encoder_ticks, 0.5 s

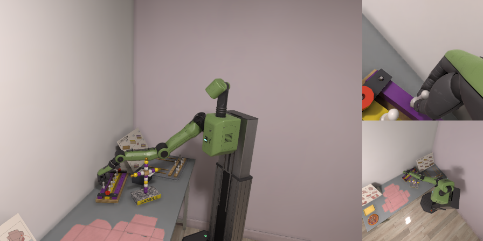R joints 46 12 46 -56 13, 713 -302 75, 0 0 -100, 95 -32 0, 0, tips 15 38 124, 16 58 125, 6 45 63, -10 43 56. Torso joints 736. Base. Camera 882 1058 895, -45 -85 -26, -89 45 6
2566,2179,2575,1409,2197,0,15,38,124,16,58,125,6,45,63,-10,43,56,736,0,0,2048

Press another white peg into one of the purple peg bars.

2567,2181,2594,1390,2196,0,16,49,120,18,48,122,6,45,63,-10,43,56,736,0,0,2048
